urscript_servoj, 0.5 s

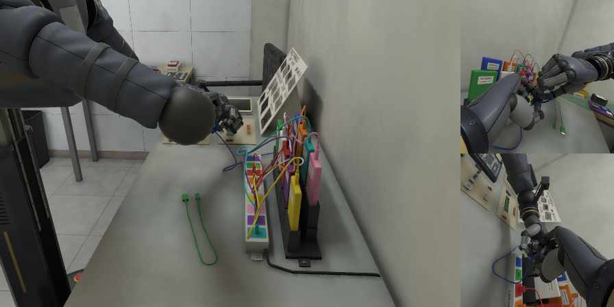R joints 66 16 -104 117 -4 -67 54, 436 111 893, 58 6 -82, 40 85 34, 0, tips 17 37 106, 19 53 108, 7 44 68, -9 40 60, -21 40 55. L joints 19 40 -37 83 139 -62 -48, 438 101 878, -41 -84 -36, -70 54 -46, 3, tips 17 -34 106, 18 -58 108, 6 -45 63, -10 -43 56, -22 -42 51. Torso joints 705. Base. Camera 382 -842 1265, 9 90 -44, 100 -9 1
servoj([1.1500, 0.2763, -1.8181, 2.0489, -0.0738, -1.1700, 0.9461]) # right
rq_move(255) # right
set_thumb([0.017, 0.037, 0.106]) # right
set_index([0.019, 0.053, 0.108]) # right
set_middle([0.007, 0.044, 0.068]) # right
set_ring([-0.009, 0.040, 0.060]) # right
set_little([-0.021, 0.040, 0.055]) # right
servoj([0.3315, 0.6965, -0.6513, 1.4510, 2.4273, -1.0775, -0.8409]) # left
rq_move(248) # left
set_thumb([0.017, -0.034, 0.106]) # left
set_index([0.018, -0.058, 0.108]) # left
set_middle([0.006, -0.045, 0.063]) # left
set_ring([-0.010, -0.043, 0.056]) # left
set_little([-0.022, -0.042, 0.051]) # left
set_torso([0.705])
set_base([0.000, 0.000, 0.0000])

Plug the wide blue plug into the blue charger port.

servoj([1.1490, 0.2755, -1.8192, 2.0483, -0.0736, -1.1715, 0.9462]) # right
set_thumb([0.021, 0.061, 0.089]) # right
set_index([0.025, 0.030, 0.089]) # right
set_middle([0.007, 0.045, 0.063]) # right
set_ring([-0.010, 0.041, 0.057]) # right
set_little([-0.021, 0.042, 0.051]) # right
servoj([0.3326, 0.6978, -0.6511, 1.4525, 2.4272, -1.0762, -0.8385]) # left
rq_move(237) # left
set_thumb([0.017, -0.030, 0.106]) # left
set_index([0.018, -0.061, 0.108]) # left
set_ring([-0.010, -0.042, 0.056]) # left
set_little([-0.021, -0.041, 0.051]) # left
